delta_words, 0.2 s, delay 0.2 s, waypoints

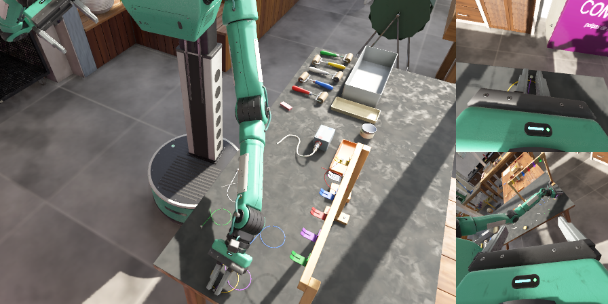R -400 427 831, 77 47 -43, -61 35 -71, 110. L -33 925 348, -45 58 -68, -84 -1 55, 17. Camera 945, 0 73 68, 100 0 0

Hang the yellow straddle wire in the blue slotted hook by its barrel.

R left 1 tipaway 0 L left 2 down 6 near 2 tipnear 1
